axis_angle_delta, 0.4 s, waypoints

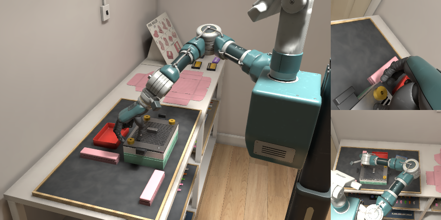R 510 38 115, -1 0 -100, 87 49 -1, 40, tips 15 19 124, 24 75 125, 6 74 125, -10 40 66, -22 39 60. Base. Camera 20 855 743, 35 -81 -48, -91 -41 2

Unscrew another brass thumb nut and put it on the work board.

position: -0.1 0.1 -0.3; rotation: 0.00 -0.01 -1.00 53.2; gripper: 2.8; thumb: 0.0 0.6 0.0; index: 0.0 -0.8 0.0; middle: 0.0 -0.8 0.0; ring: 0.0 0.0 0.0; little: 0.0 0.0 -0.1
base: 0.0 0.0 0.0
